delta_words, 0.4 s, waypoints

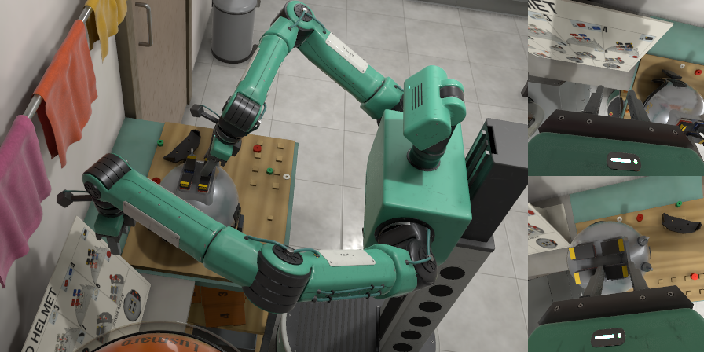R -41 1076 958, -36 93 4, 10 0 99, 45. L -215 1037 689, 0 100 0, 11 0 99, 45. Base. Camera 1350, 7 75 65, 100 -10 0

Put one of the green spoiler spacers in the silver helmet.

R right 1 up 9 tipaway 0 L right 0 B500500500
